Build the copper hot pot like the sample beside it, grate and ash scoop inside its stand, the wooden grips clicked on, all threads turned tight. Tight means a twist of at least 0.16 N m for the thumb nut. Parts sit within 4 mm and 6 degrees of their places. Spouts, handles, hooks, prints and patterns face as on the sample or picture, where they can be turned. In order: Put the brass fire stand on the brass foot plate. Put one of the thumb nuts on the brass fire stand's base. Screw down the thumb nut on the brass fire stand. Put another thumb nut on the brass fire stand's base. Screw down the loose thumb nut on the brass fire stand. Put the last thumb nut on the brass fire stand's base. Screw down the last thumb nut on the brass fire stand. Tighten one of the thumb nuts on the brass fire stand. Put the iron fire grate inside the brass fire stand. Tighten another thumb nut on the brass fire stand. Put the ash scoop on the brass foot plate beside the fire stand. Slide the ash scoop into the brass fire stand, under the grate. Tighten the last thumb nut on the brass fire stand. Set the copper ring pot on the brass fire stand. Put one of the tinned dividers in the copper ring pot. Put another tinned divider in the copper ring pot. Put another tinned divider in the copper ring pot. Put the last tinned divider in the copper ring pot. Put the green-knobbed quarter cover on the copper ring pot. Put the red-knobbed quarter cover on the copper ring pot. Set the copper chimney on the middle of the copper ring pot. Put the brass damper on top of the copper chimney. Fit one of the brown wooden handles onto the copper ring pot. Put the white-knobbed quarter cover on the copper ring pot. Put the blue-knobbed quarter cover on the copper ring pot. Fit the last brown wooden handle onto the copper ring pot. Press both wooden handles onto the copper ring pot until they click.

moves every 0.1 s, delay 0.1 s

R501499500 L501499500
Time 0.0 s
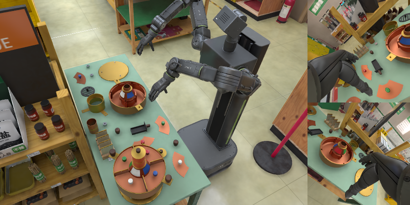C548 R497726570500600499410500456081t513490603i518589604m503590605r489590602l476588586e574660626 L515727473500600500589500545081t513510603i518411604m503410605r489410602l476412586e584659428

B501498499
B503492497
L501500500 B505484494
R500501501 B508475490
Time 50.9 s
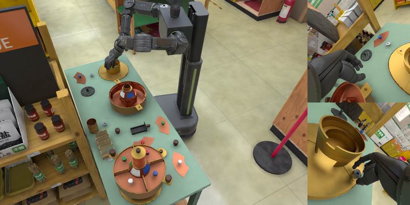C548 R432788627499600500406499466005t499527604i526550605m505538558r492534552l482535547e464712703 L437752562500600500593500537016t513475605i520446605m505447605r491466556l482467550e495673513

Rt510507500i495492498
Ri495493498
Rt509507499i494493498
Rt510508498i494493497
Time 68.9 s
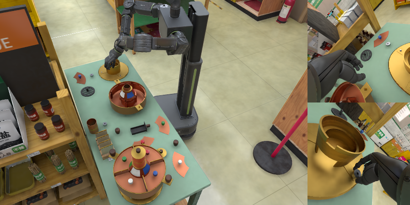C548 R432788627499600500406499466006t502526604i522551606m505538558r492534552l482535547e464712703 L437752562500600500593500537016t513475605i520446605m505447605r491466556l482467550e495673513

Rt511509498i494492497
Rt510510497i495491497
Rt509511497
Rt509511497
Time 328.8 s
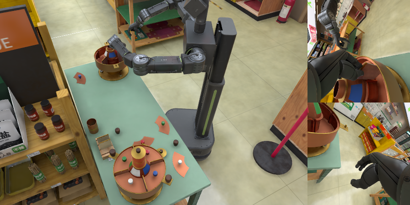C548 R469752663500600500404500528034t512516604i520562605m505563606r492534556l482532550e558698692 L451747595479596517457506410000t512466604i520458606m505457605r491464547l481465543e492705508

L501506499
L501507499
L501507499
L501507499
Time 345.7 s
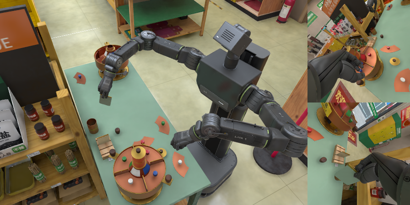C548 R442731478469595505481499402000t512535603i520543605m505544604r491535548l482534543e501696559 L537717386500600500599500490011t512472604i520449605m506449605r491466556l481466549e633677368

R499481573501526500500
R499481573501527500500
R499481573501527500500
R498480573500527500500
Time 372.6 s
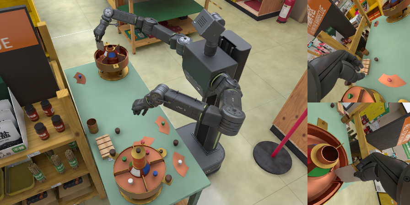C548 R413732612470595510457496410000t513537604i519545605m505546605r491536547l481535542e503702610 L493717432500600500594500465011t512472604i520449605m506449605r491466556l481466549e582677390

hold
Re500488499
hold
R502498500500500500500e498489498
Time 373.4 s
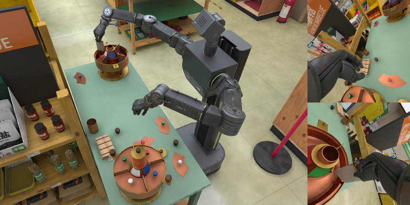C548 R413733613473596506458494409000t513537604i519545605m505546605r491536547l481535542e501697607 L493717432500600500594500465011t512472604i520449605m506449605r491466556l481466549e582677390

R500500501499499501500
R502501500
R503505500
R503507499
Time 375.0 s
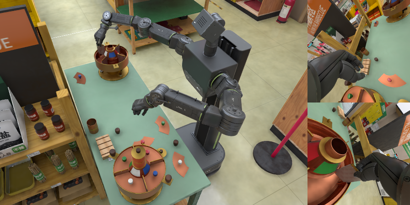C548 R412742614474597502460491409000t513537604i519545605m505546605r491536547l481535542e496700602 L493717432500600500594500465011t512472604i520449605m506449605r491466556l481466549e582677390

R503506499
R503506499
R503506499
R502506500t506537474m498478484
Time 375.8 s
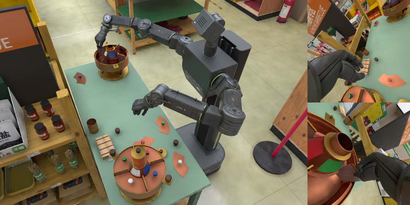C548 R412747614474597502460491409000t513536604i519545605m505545605r491536547l481535542e496702602 L493717432500600500594500465011t512472604i520449605m506449605r491466556l481466549e582677390

R502506499
R502506499
R502506499
R502506499
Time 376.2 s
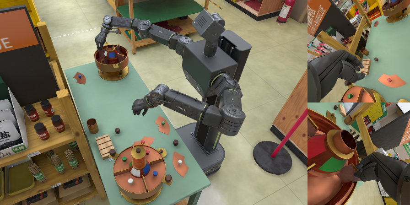C548 R412749614474597502460491409000t513536604i519545605m505545605r491536547l481535542e496703602 L493717432500600500594500465011t512472604i520449605m506449605r491466556l481466549e582677390

R502506499e499509498 Le499500500
R503505499
hold
hold
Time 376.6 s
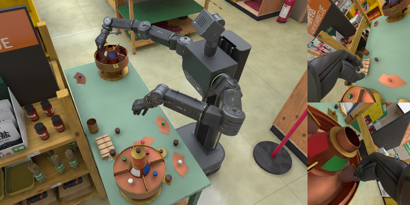C548 R412752614474597502460491409000t513536604i519545605m505545605r491536547l481535542e496706602 L493717432500600500594500465011t512472604i520449605m506449605r491466556l481466549e582677390

hold
hold
hold
Rt502523488i497486493m499487492
Rt500502499i500499499m500499499
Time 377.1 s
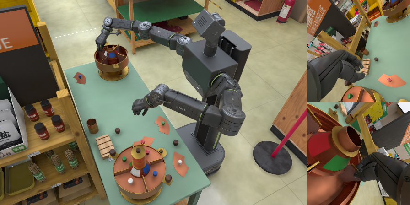C548 R413752614474597502460491409000t513536604i519545605m505545605r491536547l481535542e496706602 L493717432500600500594500465011t512472604i520449605m506449605r491466556l481466549e582677390

Rt500499500i500501500m500501500
R501499499t500499500i500501500m500501500
Rt500499500i500502500m500502500
Rt500498500i500502500m500502500
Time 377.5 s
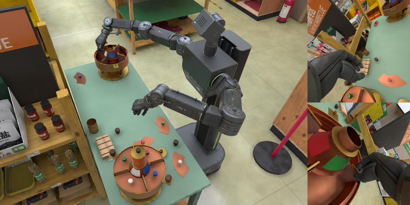C548 R413752614474597502460491409001t513533604i520547605m505547605r491536547l481535542e496706602 L493717432500600500594500465011t512472604i520449605m506449605r491466556l481466549e582677390

Rt500494500i500504500m500505500r500500501l500500501
Rt500495500m500503500r500498505l501498504
Ri500501500m500501500r500499504l500499503
Rr500499506l500499503
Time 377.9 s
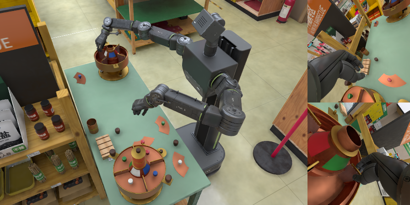C548 R412752614474597502460491409010t513529604i520551605m505551605r491535550l482534545e496706601 L493717432500600500594500465011t512472604i520449605m506449605r491466556l481466549e582677390

hold
Rr500499504
Rr500500502l500500501
hold
Rl501500501
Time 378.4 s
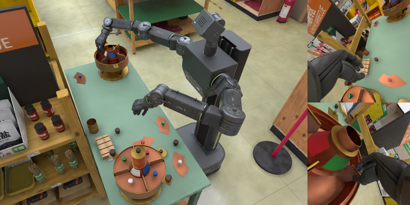C548 R412752614474597502460491409010t513528604i520550605m505551605r491534555l481534547e496706601 L493717432500600500594500465011t512472604i520449605m506449605r491466556l481466549e582677390

Rl501500501
Rt500497500i500503500m500503500l500500501
R502492499t500492500i500508500m500508500l500500501
R502484499t500491500i500510500m500509500l500500501
R503470497500499500500t500493500
R505457492500497500500
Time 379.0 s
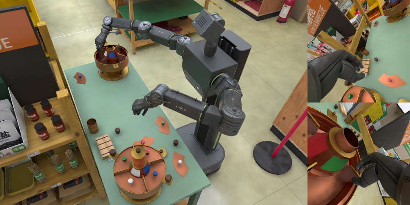C548 R412750614474597502460491409026t513520604i520559605m505559605r491534555l482534549e496705602 L493717432500600500594500465011t512472604i520449605m506449605r491466556l481466549e582677390

R510451479500492499500
R515453463500487499500
R521465450500481498500
R524478441500478498500
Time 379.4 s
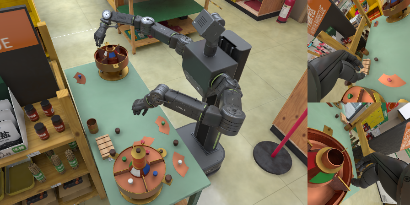C548 R415735606475597500469492405030t513518604i520561605m505560605r491534555l482534549e499699606 L493717432500600500594500465011t512472604i520449605m506449605r491466556l481466549e582677390

R527491437500475497500e507497507
R529501435500475497500e504497505
R531508436500474497500e501499502
R532512436500474497500
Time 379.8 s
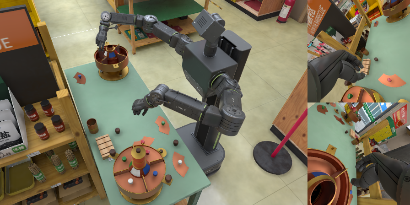C548 R424733584479598494498493400030t513518604i520561605m505560605r491534555l482534549e504698610 L493717432500600500594500465011t512472604i520449605m506449605r491466556l481466549e582678390

R533515437500474497500
R534518438501474497500
R535520439501474497500
R537521440501474497500
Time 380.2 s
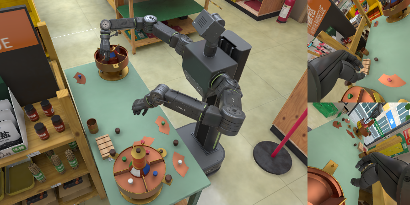C548 R432737566483598491522494403030t513518604i520561605m505560605r491534555l482534549e503698610 L493717432500600500594500465011t512472604i520449605m506449605r491466556l481466549e582678390

R538521442501474497500
R539521442501474497500e486499484
R540521443501474497500
R541521444502474497500
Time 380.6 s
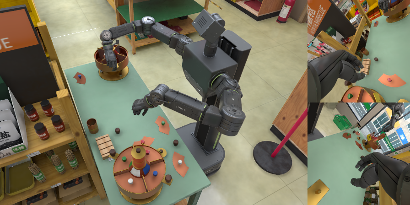C548 R445745545489599488552496414030t513518604i520561605m505560605r491534555l482534549e499699605 L493717432500600500594500465011t512472604i520449605m506449605r491466556l481466549e582677390

R543521446502475497500
R544521447502475498500
R545521448502475498500e479500469
R546521448502474498500e479499466
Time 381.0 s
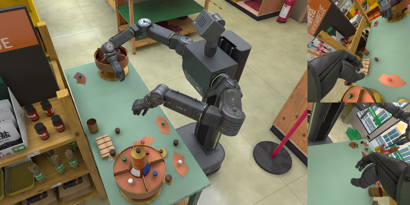C548 R457751530494599489571496429030t513518604i520561605m505560605r491534555l482534549e495699600 L493717432500600500594500465011t512472604i520449605m506449605r491466556l481466549e582677390

R547520449502474499500
R548520451502474499500
R550520452502475499500
R551520453502475499500e481503452
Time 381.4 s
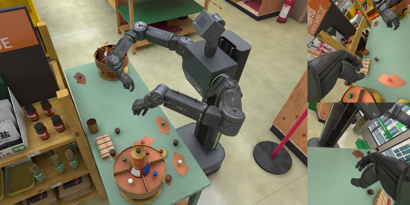C548 R471757513498600491588497453030t513518604i520561605m505560605r491534555l482534549e488699589 L493717432500600500594500465011t512472604i520449605m506449605r491466556l481466549e582678390

R552520454502475500500
R553521456502475500500
R555521457502475500500
R556521458502475500500e491510437
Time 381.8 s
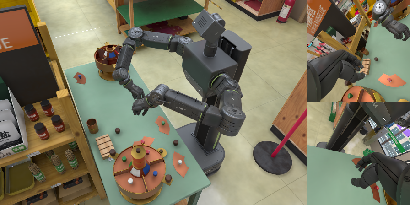C548 R489765497501600494598498482030t513518604i520561605m505560605r491534555l482534549e481702569 L493717431500600500594500465011t512472604i520449605m506449605r491466556l481466549e582677390

R557521459502475501500e494510434
R558522460502475501500e500511430
R557522462502476501500e505513430
R556522464502477501500e510505429
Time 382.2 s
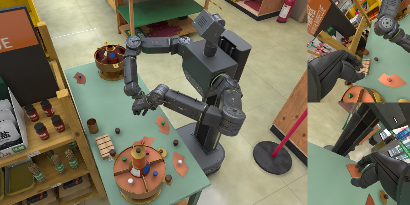C548 R507773483501600498599499510030t513518604i520561605m505560605r491534555l482534549e480705547 L493717431500600500594500465011t512472604i520449605m506449605r491466556l481466549e582677390

R550521470501480501500e513504437
R542519476501483501500e515505446
R531516483500488501500e512509464
R521513489500492500500e509509476
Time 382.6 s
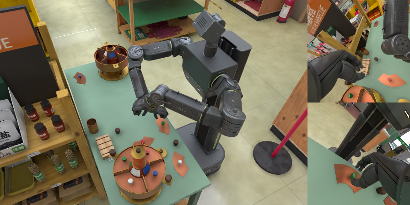C548 R521779474500600500595500530030t513518604i520561605m505560605r491534555l482534549e484706529 L493717431500600500594500465011t512472604i520449605m506449605r491466556l481466549e582677390

R512510495
R505504499500498500500
hold
hold
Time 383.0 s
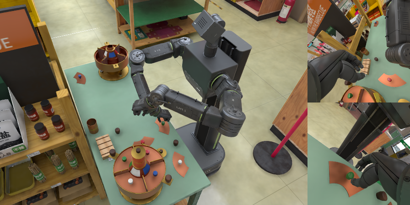C548 R524781472500600500594500534030t513518604i520561605m505560605r491534555l482534549e485708525 L493717431500600500594500465011t512472604i520449605m506449605r491466556l481466549e582678390

hold
hold
R500500502
R499501503
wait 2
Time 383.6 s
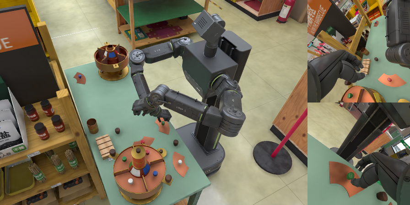C548 R524782472500600500594500534030t513518604i520561605m505560605r491534555l482534549e485708526 L493717431500600500594500465011t512472604i520449605m506449605r491466556l481466549e582678390

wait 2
R500502501
R500505501
R500509501
R500512500
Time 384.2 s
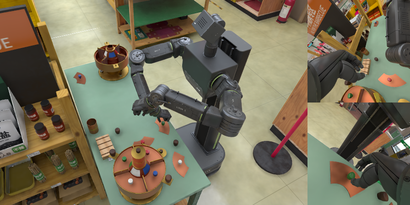C548 R524782473500600500594500534030t513518604i520561605m505560605r491534555l482534549e485708526 L493717431500600500594500465011t512472604i520449605m506449605r491466556l481466549e582678390

R500514500499500500500
R501513500
R501511501
R500507501
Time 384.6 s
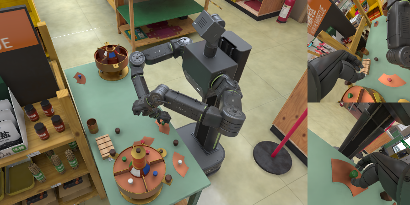C548 R524787472500600500594500534030t513518604i520561605m505560605r491534555l482534549e485711525 L493717431500600500594500465011t512472604i520449605m506449605r491466556l481466549e582678390

R500504501
R500502501
hold
hold
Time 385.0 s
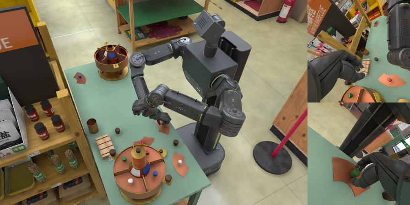C548 R524789472500600500594500534030t513518604i520561605m505560605r491534555l482534549e485713525 L493717431500600500594500465011t512472604i520449605m506449605r491466556l481466549e582678390

hold
Rt500504500i500498500m500498500l501499501
Rt500506500i500496500m500496500
Ri500496500m500496500
Rt500505500i500496500m500496500
